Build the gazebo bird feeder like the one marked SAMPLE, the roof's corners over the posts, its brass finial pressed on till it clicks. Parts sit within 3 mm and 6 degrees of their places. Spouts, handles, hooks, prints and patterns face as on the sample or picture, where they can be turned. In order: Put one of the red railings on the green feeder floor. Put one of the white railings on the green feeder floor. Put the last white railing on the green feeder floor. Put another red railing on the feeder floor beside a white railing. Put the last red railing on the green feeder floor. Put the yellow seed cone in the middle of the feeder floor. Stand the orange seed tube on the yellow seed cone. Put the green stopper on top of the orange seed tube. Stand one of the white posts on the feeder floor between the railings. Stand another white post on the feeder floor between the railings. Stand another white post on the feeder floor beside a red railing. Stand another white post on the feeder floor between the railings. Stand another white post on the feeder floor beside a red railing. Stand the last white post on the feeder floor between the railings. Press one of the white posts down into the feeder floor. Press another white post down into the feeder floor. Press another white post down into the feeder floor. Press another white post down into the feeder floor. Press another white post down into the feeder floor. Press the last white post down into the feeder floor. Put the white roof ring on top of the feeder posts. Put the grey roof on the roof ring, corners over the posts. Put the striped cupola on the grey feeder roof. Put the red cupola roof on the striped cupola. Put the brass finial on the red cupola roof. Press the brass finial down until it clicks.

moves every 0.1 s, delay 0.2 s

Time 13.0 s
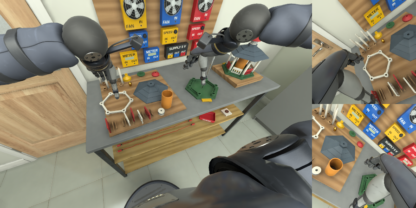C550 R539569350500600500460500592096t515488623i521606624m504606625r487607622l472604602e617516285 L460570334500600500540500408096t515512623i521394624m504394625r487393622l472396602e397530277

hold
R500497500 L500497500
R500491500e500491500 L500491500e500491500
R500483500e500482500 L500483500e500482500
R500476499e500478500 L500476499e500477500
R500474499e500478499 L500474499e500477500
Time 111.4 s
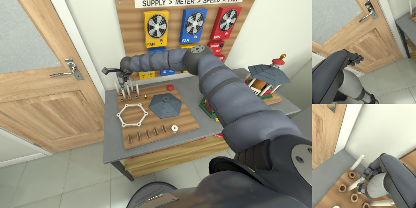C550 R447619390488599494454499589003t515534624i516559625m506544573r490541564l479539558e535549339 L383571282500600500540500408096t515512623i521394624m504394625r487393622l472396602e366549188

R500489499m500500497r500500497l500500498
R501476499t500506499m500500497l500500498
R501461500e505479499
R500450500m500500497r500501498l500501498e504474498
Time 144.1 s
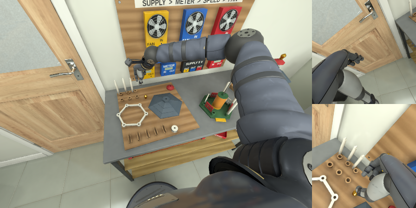C550 R475607386489599492450501587015t515526624i515568625m506543574r490540566l479539560e562538338 L383571282500600500540500408096t515512623i521394624m504394625r487393622l472396602e366549188

R451503519501502501500e444514497
R451503519
R453503518501502500500
R465505514
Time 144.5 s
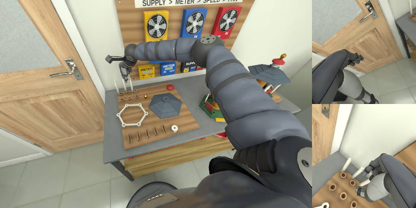C550 R453607394488599493452501588015t515526624i515568625m506543574r490540566l479539560e537543339 L383571282500600500540500408096t515512623i521394624m504394625r487393622l472396602e366549188

R477506509
R490503506
hold
hold
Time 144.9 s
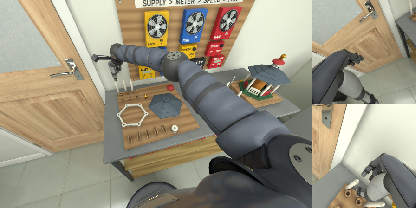C550 R435610401488599493454501589015t515526624i515568625m506543574r490540566l479539560e514552333 L384571282500600500540500408096t515512623i521394624m504394625r487393622l472396602e366549188

hold
R500500500
hold
R500503500
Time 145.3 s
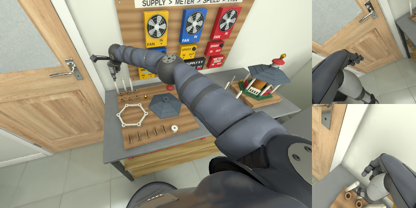C550 R434610402488599494454500589015t515526624i515568625m506543574r490540566l479539560e512553332 L383571282500600500539500408096t515512623i521394624m504394625r487393622l472396602e366549188

R501508500500500501500
R501512500
R501513501
R500513500
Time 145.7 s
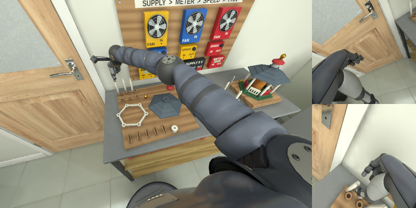C550 R434612402488599494454500589015t515526624i515568625m506543574r490540566l479539560e512554332 L383571282500600500540500408096t515512623i521394624m504394625r487393622l472396602e366549188

R500513500
R500509500t500504500i500495500
R500505500
R500503500t500504500i500495500
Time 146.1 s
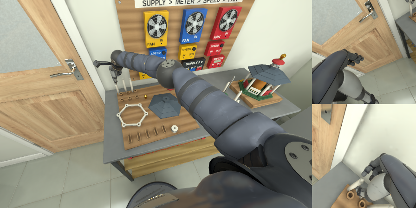C550 R434617402487599494454500589015t515526624i515568625m506543574r490540566l479539560e512557332 L383571282500600500540500408096t515512623i521394624m504394625r487393622l472396602e366549188

R500501500t500504500i501494500
hold
Rt500503500i501494500
Rt500503500i500494500
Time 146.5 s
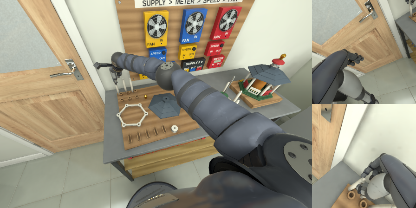C550 R434619402487599494454500589007t515531624i516562626m506543574r490540566l479539560e511558331 L383571282500600500540500408096t515512623i521394624m504394625r487393622l472396602e366549188

Rt500502500i500497499
Rt500505498i500495497m500500498r500500497l500500498
Rm501500497
Rt500508498i501493498r500500497l500500497
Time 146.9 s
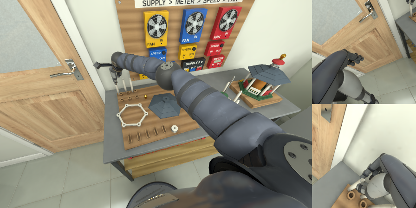C550 R434619402487599494454500589004t515532625i516557626m506543574r490540566l479539560e511558331 L383571282500600500540500408096t515512623i521394624m504394625r487393622l472396602e366549188

R501494500m500500497r500500497
R501484500m500500497l500500498
R506474499m500500497r499501498l500501498
R514470496e528472513 Le501500500
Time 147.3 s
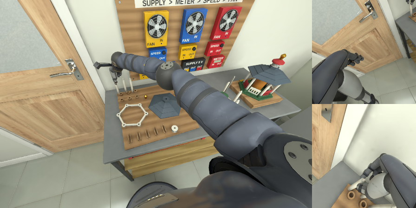C550 R434618402487599494454500589003t515533624i516557626m507543571r491540562l479539556e512558331 L383571282500600500540500408096t515512623i521394624m504394625r487393622l472396602e366549188

R528471493m500500498r500501498l500501498e544467516
R542476489e557468516
R550482486e561472512
R553487485
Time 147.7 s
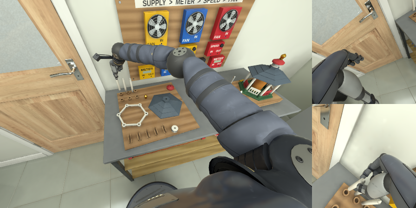C550 R440607400487599494454499589003t515533624i516557626m507544568r490541560l478540554e524547336 L384571282500600500539500408096t515512623i521394624m504394625r487393622l472396602e366549188

R553491485
R553494485
R554495486e555491493
R554496486e553492489
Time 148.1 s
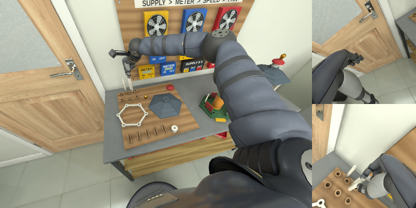C550 R462600394487599494454499589003t515533624i516557626m507544567r490541559l478541553e550537339 L383571282500600500539500408096t515512623i521394624m504394625r487393622l472396602e366549188

R554497485e553497486
R554499485e552501483
R554499486e550503480
R554499487
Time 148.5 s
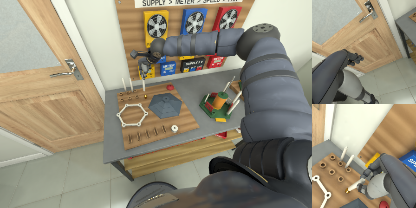C550 R485599387487599494454499589003t515533624i516557626m507544567r490541559l478541553e574534334 L383571282500600500539500408096t515512623i521394624m504394625r487393622l472396602e366549188

R554499488
R554499488
R554499489
R554499490
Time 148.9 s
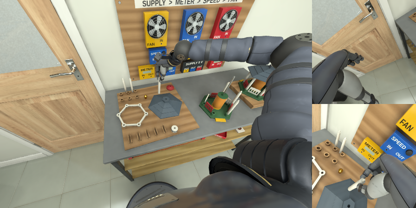C550 R508599381487599494454499589003t515533624i516557626m507544567r490541559l478541553e596537323 L383571282500600500539500408096t515512623i521394624m504394625r487393622l472396602e366549188

R554499492
R554499494
R555499497
R555499499
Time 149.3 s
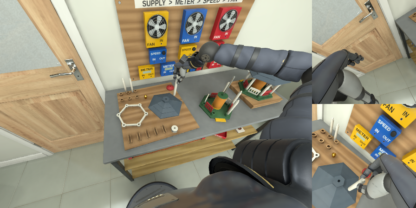C550 R532598376487599494454499589003t515533624i516557626m507544567r490541559l478541553e613545308 L383571282500600500539500408096t515512623i521394624m504394625r487393622l472396602e366549188

R555499503
R554499507
R553499513
R550499520e501505495
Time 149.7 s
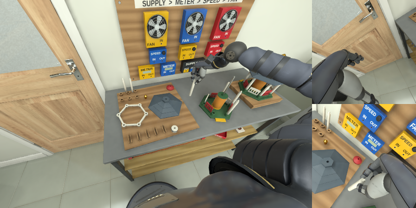C550 R556598376487599494454499589003t515533624i516557626m507544567r490541559l478541553e622552294 L383571282500600500540500408096t515512623i521394624m504394625r487393622l472396602e366549188

R548500525
R547501526
R540505522
R529509516
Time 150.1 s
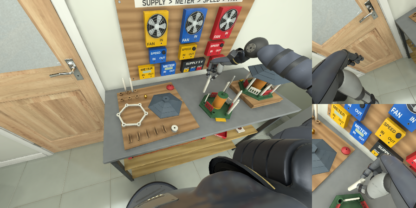C550 R578597383487599494454499589003t515533624i516557626m507544567r490541559l478541553e623553291 L383571282500600500540500408096t515512623i521394624m504394625r487393622l472396602e366549188

R517514509
R507519504
R501516501
R499507500
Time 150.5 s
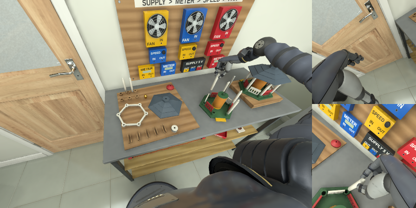C550 R591600390487599493454500589003t515533624i516557626m507544567r490541559l478541553e622552295 L383571282500600500539500408096t515512623i521394624m504394625r487393622l472396602e366549188

R499502499501500500500
hold
hold
R500506500
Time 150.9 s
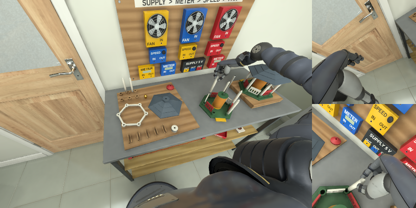C550 R592605390487599494454499589003t515533624i516557626m507544567r490541559l478541553e622552295 L383571282500600500540500408096t515512623i521394624m504394625r487393622l472396602e366549188

R499513500
R499515500
R499513499t502507498
R500508499
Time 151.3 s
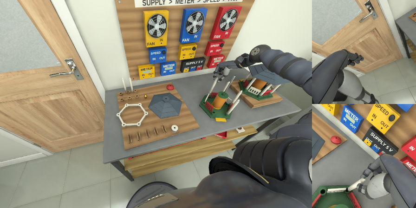C550 R592608390487599494454499589003t515533624i516557626m507544567r490541559l478541553e622552295 L383571282500600500540500408096t515512623i521394624m504394625r487393622l472396602e366549188

hold
R500500500
hold
hold
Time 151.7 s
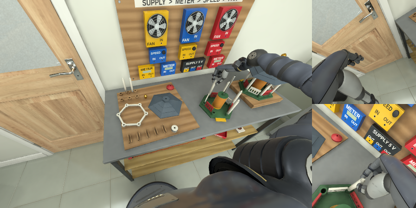C550 R591611390487599494454499589003t516533624i516557626m507544567r490541559l478541553e621552295 L383571282500600500540500408096t515512623i521394624m504394625r487393622l472396602e366549188

R500503501
R500506502
R500507502
R500505501
R500502500
